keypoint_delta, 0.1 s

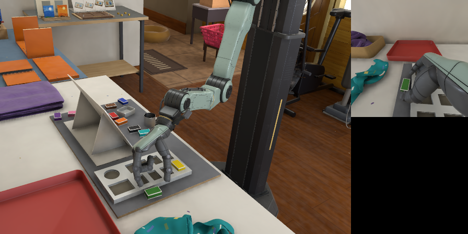R -27 632 778, 21 81 -55, -93 0 -36, 41, tips 19 15 149, 19 98 150, 7 52 90, -14 49 79. Base. Camera 689, 3 47 88, 100 -6 0

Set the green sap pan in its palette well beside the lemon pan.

R496504492508500507502500498t500498500i500501500m500500500r500500500
